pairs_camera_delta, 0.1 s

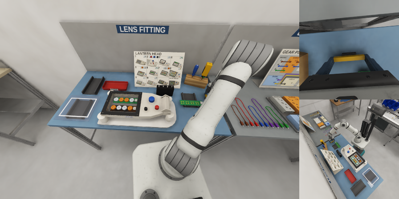R 477 -11 820, 0 62 78, -5 78 -62, 91. Base. Head -8 51. Camera 641, 0 -63 -78

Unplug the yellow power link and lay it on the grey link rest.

position x=+0 y=+0 z=-1 rotation rx=+0.0 ry=+0.4 rz=-0.3 grip=+14 | base forward=+0 left=+0 turn_left=+0.0
